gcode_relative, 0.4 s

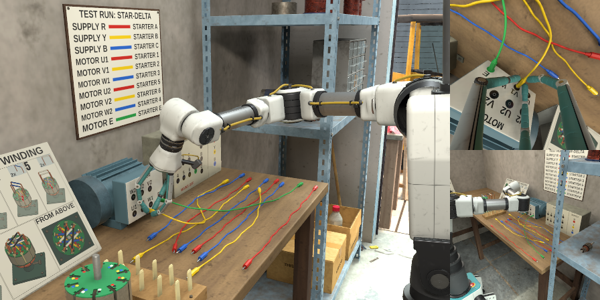R 717 -32 53, 36 -2 -93, -7 100 -5, 13, tips 0 -18 198, 9 5 198, -9 5 199. Base. Camera 74 900 533, 40 -88 -27, -91 -41 -1

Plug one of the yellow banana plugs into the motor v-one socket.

G91 G1 X0.0 Y0.0 Z0.0 A0.0 B0.0 C0.0 S2.4
M100 (thumb) 0.0 6.7 -1.3
M100 (index) -8.3 -5.2 -2.1
M100 (middle) 6.3 -3.1 -2.1
